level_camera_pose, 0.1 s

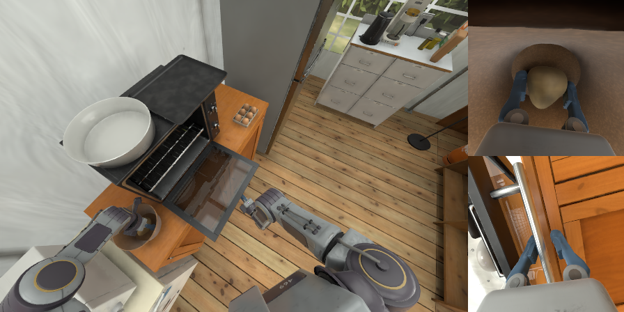R 23 801 196, -63 8 77, 8 100 -4, 16. L -395 754 39, -1 100 -7, 98 0 -19, 57. Base. Camera 1767, 0 89 45, 100 0 0
R506700299437508577508600496016 L401688260499600493598500481057 B500500500

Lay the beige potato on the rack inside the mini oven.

R506701299438509578508600495014 L401687260499600493598500481040
